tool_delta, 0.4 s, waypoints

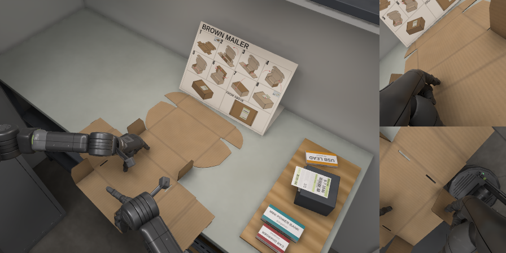R -205 874 386, -71 41 58, 32 91 -26, 71, tips 15 -12 123, 15 104 124, 6 43 74, -10 40 66, -22 39 60. L -186 969 603, 0 100 0, -61 0 -79, 72, tips 15 12 123, 15 -106 123, 6 -43 74, -10 -40 66, -21 -39 60. Base. Camera 1832, 1 79 61, 100 -1 0

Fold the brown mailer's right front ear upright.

R502524546500500500501t500501500i500502499m500500500r500500500l500500500 L500501508500500500485t504492503i501496498m500500500r500500500l500500500 B500500500
